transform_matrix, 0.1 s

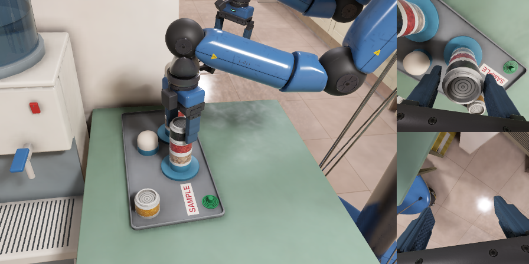R 535 -105 158, 7 5 -100, 97 -24 6, 94. L 512 362 131, 0 0 -100, -86 52 0, 66. Base. Camera 285 931 625, 24 -74 -63, -93 -35 6
right matrix: 0.240 0.968 0.074 0.535 0.969 -0.244 0.046 -0.105 0.062 0.061 -0.996 0.158; gripper: 0.094
left matrix: -0.518 -0.855 0.002 0.512 -0.855 0.518 0.002 0.362 -0.003 0.000 -1.000 0.131; gripper: 0.066
base: 0.000 0.000 0.000

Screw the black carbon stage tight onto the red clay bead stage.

left matrix: -0.143 -0.990 0.000 0.512 -0.990 0.143 -0.002 0.362 0.002 0.000 -1.000 0.131
